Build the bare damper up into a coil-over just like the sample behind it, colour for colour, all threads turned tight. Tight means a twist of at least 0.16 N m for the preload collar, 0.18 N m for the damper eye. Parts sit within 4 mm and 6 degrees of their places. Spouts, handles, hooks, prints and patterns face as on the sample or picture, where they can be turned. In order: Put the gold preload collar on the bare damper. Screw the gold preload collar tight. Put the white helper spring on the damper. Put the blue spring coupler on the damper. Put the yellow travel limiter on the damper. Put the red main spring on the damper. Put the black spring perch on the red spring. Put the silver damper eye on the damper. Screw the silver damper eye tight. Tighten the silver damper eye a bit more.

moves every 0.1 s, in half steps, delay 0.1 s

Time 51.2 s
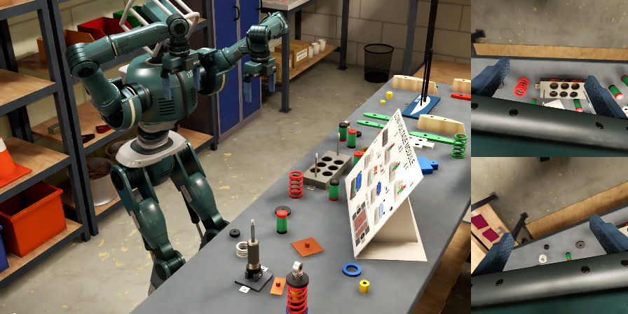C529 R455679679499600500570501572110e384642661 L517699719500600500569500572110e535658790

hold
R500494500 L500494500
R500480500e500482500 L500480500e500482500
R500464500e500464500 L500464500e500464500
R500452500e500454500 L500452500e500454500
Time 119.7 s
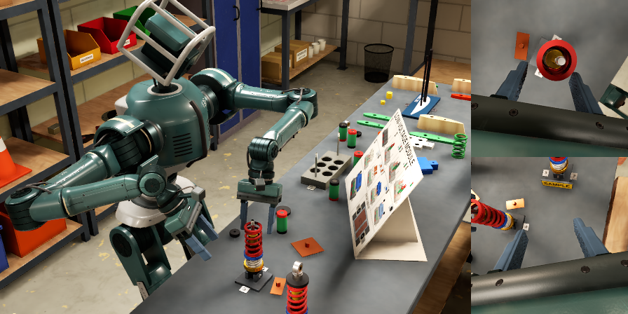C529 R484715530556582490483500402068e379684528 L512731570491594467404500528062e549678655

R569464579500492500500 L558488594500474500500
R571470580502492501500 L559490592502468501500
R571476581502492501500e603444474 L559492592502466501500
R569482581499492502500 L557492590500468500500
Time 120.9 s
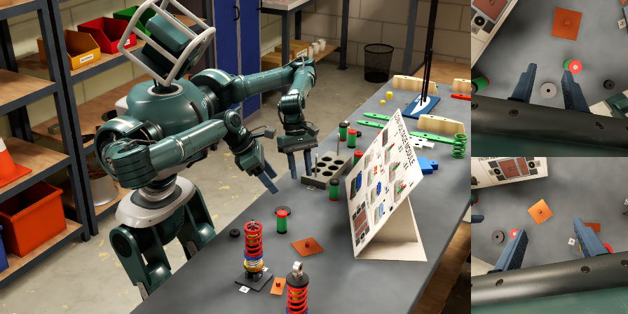C529 R525707587555583500501500400068e447657528 L547726631514594468409500459038e551677722

R536526598500492500500 L551498596502468501500
R531532598500492500500 L550498598502468501500
R527540599502492501500 L550500598500468500500
R520546595501492503500e576508564 L548500599501468498500
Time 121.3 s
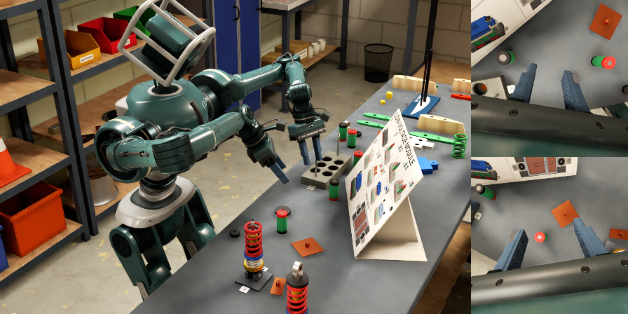C529 R531713606555584503505500400068e462656537 L557726650520594472420499441038e543680737

R515554591499492502500 L546500599503466499500
R510564587500492500500 L545500601502466501500
R506572580500492500500 L545504601500468500500
R503580570500492500500 L545504601501468498500
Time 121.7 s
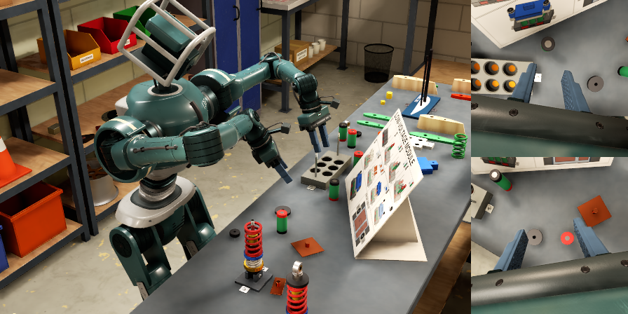C529 R534726626553584506511500401068e478660551 L566726671526594478437499423038e529684751

R499590563500492500500 L543502602501468498500
R497596549502492501500e537556543 L541504601502468501500e448518532
R497602537501492503500e528556536 L540506603502466501500e452520525
R497590522499492502500e519554525 L539506601500466500500
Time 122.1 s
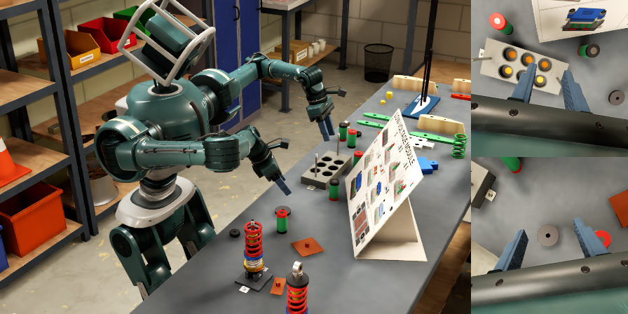C529 R533745638553585509517500401068e488671563 L575727693531594485457500410038e516687760

R497568510500494500500e510540514 L538506603500468500500
R497540501e503524503 L538506605501468498500
L536508604503468499500
R500502500 L534510603502468501500
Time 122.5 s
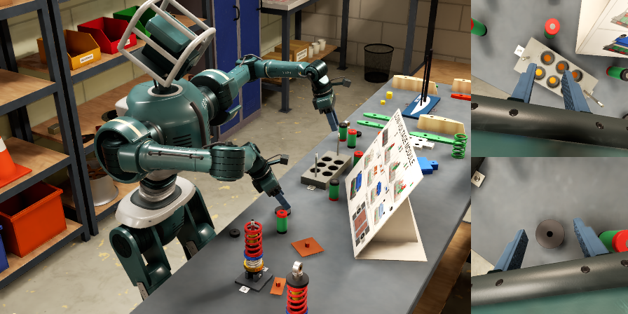C529 R533758641552585511520500402068e491680567 L583728715534594493480499402038e507690764

L533512605500466500500
L533514605501466498500
L533516605501466498500
L532516603502468501500e503500499
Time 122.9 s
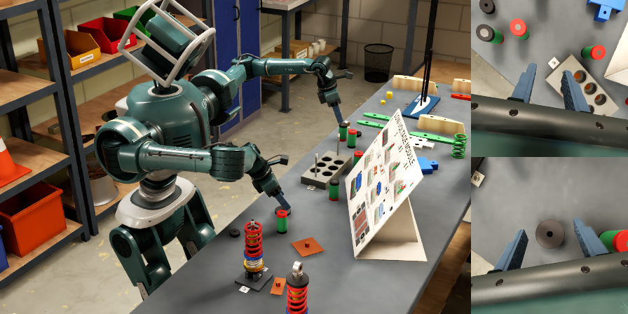C529 R533758641552585511520500402068e491680567 L591732741534594502508499400038e503690765

L532518603502468501500e505504497
L533522601501468498500e514498496
L532528603501468498500e521494494
L533530601503468499500e528498490
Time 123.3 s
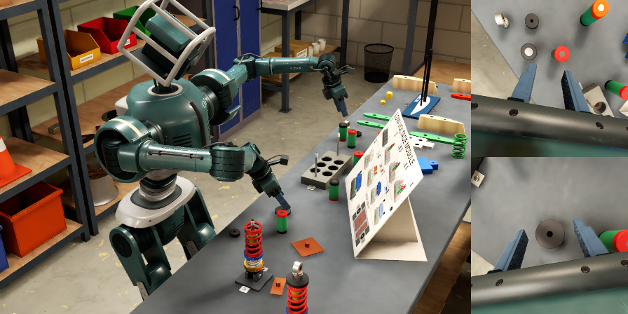C529 R533758641552585511520500402068e491680567 L596736760533594509528499404038e504690765

L534534597503468499500
L538542592500466500500
L540550584500468500500
L539548569501472498500
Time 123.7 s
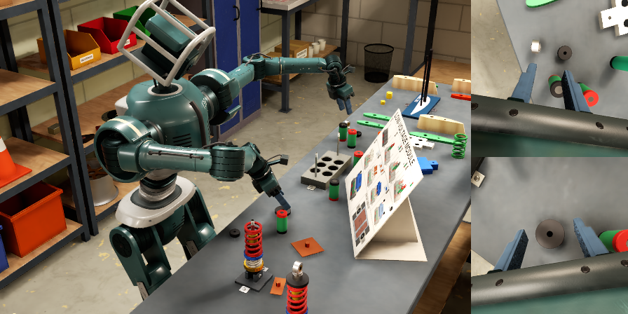C529 R533758641552585511520500402068e491680567 L605746783528594517553500415038e516688760

L530538545503480499500
L520524523503488499500
hold
hold
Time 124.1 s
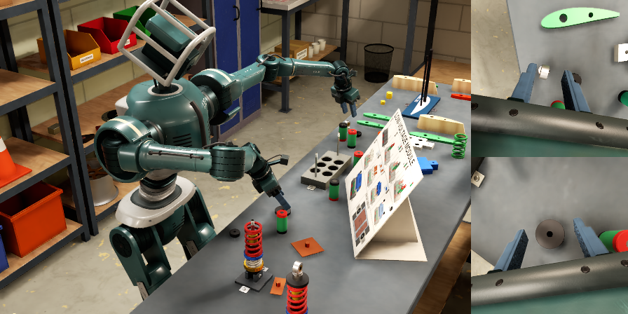C529 R533758641552585511520500402068e491680567 L609751790527594521562500421038e524687755

L501500498500500500500
hold
hold
hold
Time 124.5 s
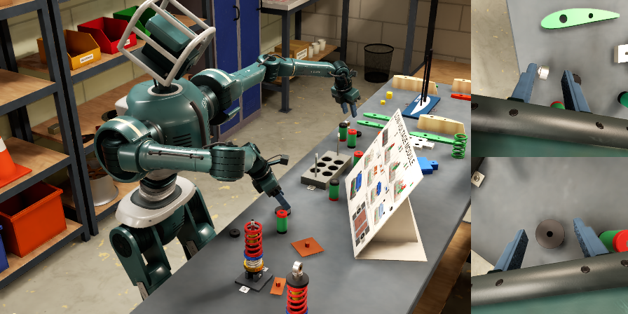C529 R533758641552585511520500402068e491680567 L609751790527594521562500421038e524687755

R503514505
R503530509
R502538507
R499540502500500500495
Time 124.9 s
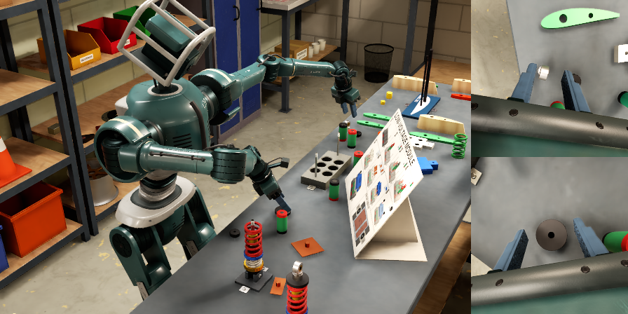C529 R533762642552585511520500402068e491682568 L609751790527594521562500421038e524687755

R500530500
R500520500
R500508500
hold
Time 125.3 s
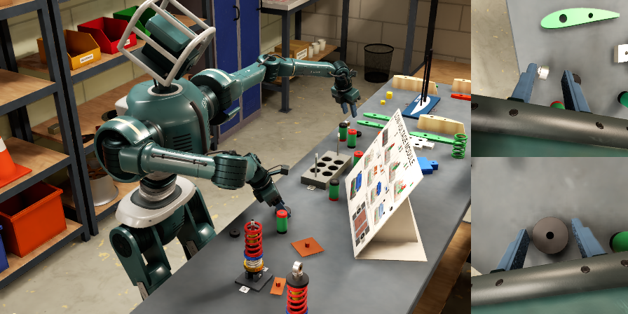C529 R533768642552585511520500402063e492687569 L609751790527594521562500421038e524687755

hold
R500500500500500500485
hold
hold
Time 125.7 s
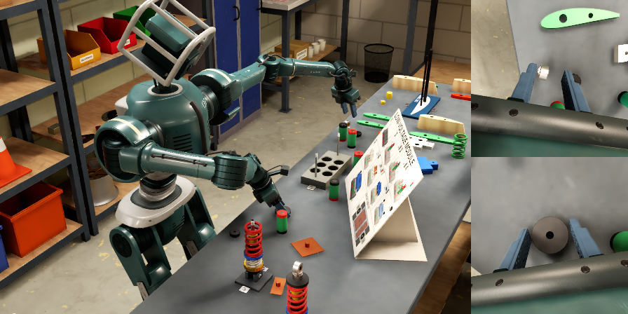C529 R533768642552585511520500402053e492687569 L609751790527594521562500421038e524687755

hold
hold
R500500500500500500495
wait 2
R501476498
R499450496
R495424488e491442482
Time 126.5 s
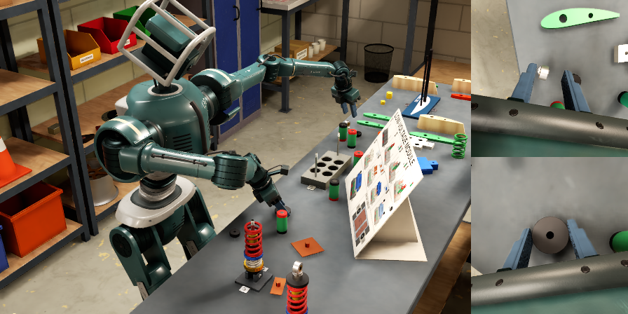C529 R533765642552585511520500402051e491684568 L609751790527594521562500421038e524687755

R495404477e483428474
R492398466e472428457
R487404454e462434448
R484414440e452440440
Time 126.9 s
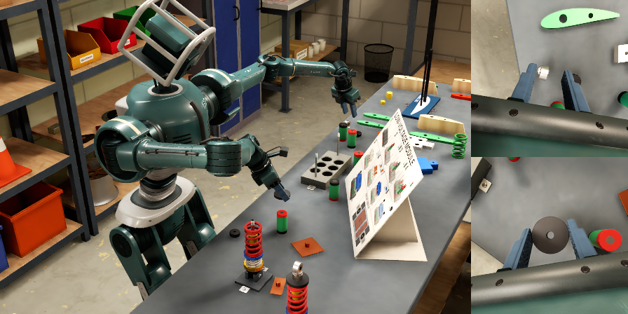C529 R532747637552585511520500402051e488673562 L609751790527594521562500421038e524687755

R482418431e442446433
R480428424e434456431
R480436418e426464430
R478446411e418474429
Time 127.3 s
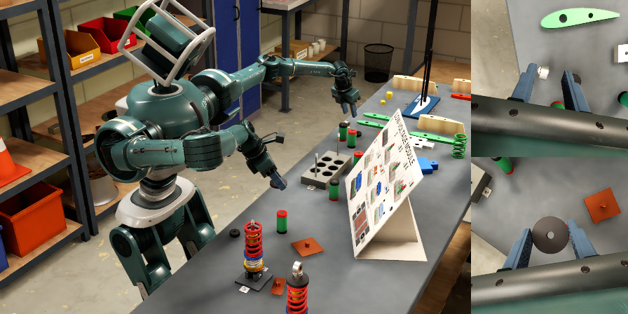C529 R528728620552585511520500402051e471659544 L609751790527594521562500421038e524687755

R477452407500498500500e409484431
R478458405
R477464402
R475474400
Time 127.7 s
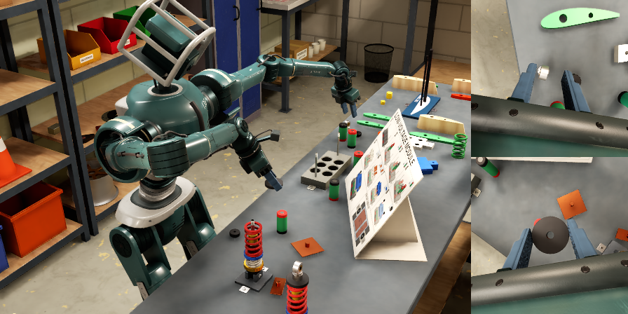C529 R523718600552585512521500402051e451658529 L609751790527594521562500421038e524687755

R475480400
R476486398e402518464
R475490400
R481496421
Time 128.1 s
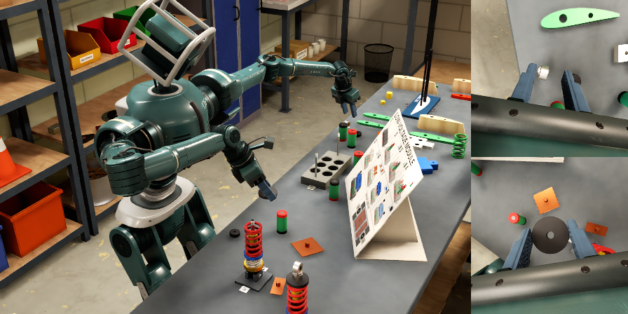C529 R518714581551585512521501402051e435662523 L609751790527594521562500421038e524687755

R487502450498500499500
R495502475
hold
hold
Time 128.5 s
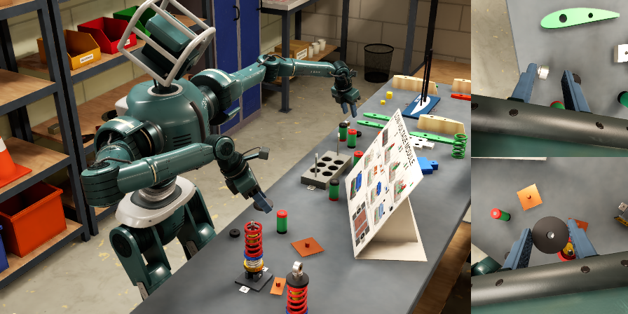C529 R515714568552585511521500402051e424666520 L609751790527594521562500421038e524687755

hold
R492500493 L497506501500502500500
R482500484 L492514504500506500500
R473500474 L490522505500506500500
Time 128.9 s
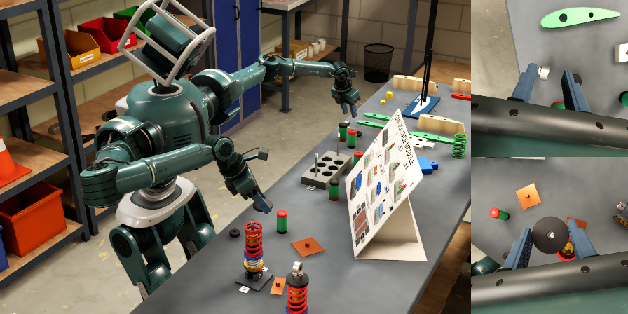C529 R514714566552585511521500402051e421666519 L608753790527594521560500420038e524687755

R468502469 L492530504500504500500
R473506474 L496534501500502500500
R482512484 L498532499500502500495
R492514493 L500526500
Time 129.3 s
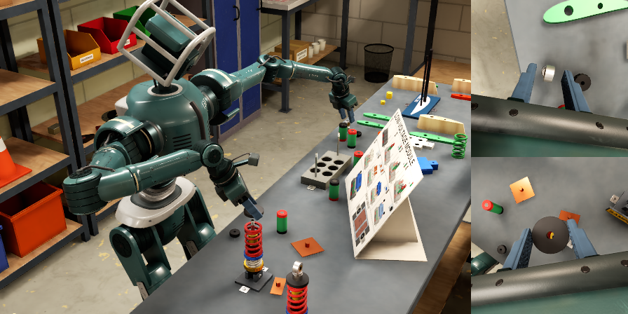C529 R508715561552585511521500402051e414669519 L607758790528594520559500419037e524687755

R499516497 L502518501
R500516500
R500520500 L500502500
R500524500
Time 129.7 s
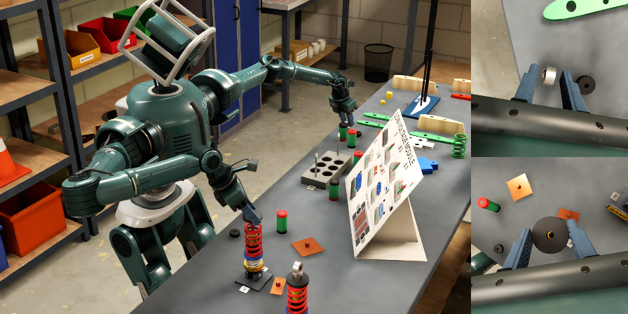C529 R508719561552585511521500402051e413671518 L607762791528594520558500419033e525688754

R500526500e502500501
R500524500
R500520500
R500512500
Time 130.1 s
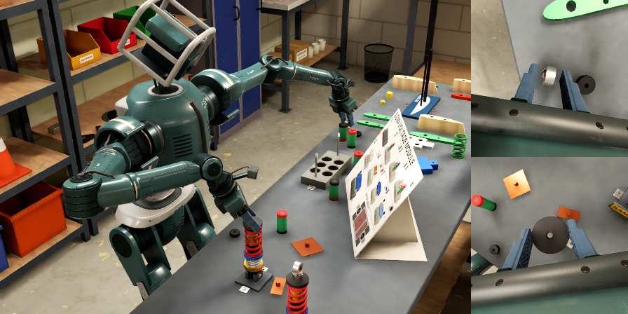C529 R508724561551585511521500402051e413672518 L607762791528594520558500419033e525688754

hold
hold
R500500500 L500500500500500500477
hold
hold
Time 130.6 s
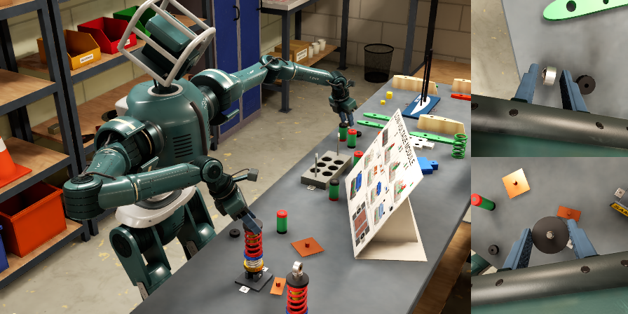C529 R508725561551585511521500402051e413672518 L607762790528594520558500419027e525688754

hold
hold
hold
L500500500500500500496
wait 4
R500500500501500498515
hold
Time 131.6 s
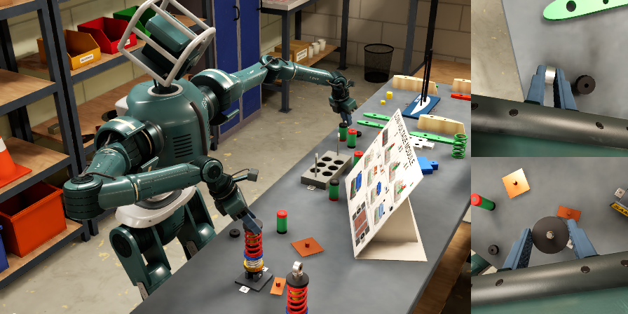C529 R508725561551585511521500402051e413672518 L607762790528594520558500419013e525688754

hold
hold
R490494499 L501488498
R473482493 L499466496500502500500
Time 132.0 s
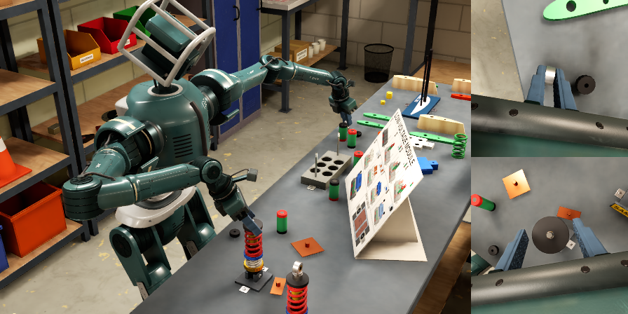C529 R508725561552585511521500402066e413673518 L607762790528594520558500419013e525688754

R449468484 L497438484500510500500
R427462472 L496416467500522500500
R414468462 L494406448500528500500
R411482450 L490412432500530500500e462506519
